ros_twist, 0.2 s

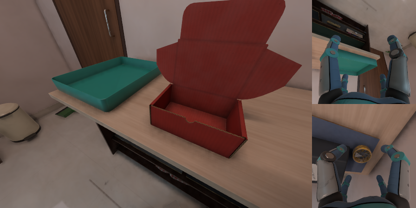R 131 -840 880, -2 -26 -97, 22 -94 25, 102, tips 0 -58 123, 57 0 123, 0 57 123, -57 0 123. L 410 241 950, 43 -17 -89, -30 90 -32, 126, tips 0 73 123, 73 0 123, 0 -73 123, -73 0 123. Base. Head -23 38. Camera 156 -34 1035, 73 -31 -61, -39 -92 0

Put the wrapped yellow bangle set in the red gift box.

right_twist: {linear: {x: -0.004, y: -0.049, z: -0.087}, angular: {x: 0.31, y: 0.01, z: -0.08}}
right_gripper: {position: 0.102}
right_thumb: {thumb_x: 0.000, thumb_y: 0.000, thumb_z: 0.000}
right_index: {index_x: 0.000, index_y: 0.000, index_z: 0.000}
right_middle: {middle_x: 0.000, middle_y: 0.000, middle_z: 0.000}
right_ring: {ring_x: 0.000, ring_y: 0.000, ring_z: 0.000}
left_twist: {linear: {x: 0.000, y: 0.000, z: 0.000}, angular: {x: 0.00, y: 0.00, z: 0.00}}
left_gripper: {position: 0.126}
left_thumb: {thumb_x: 0.000, thumb_y: 0.000, thumb_z: 0.000}
left_index: {index_x: 0.000, index_y: 0.000, index_z: 0.000}
left_middle: {middle_x: 0.000, middle_y: 0.000, middle_z: 0.000}
left_ring: {ring_x: 0.000, ring_y: 0.000, ring_z: 0.000}
cmd_vel: {linear: {x: 0.000, y: 0.000}, angular: {z: 0.00}}
head: {pan: 0.00, tilt: 0.00}
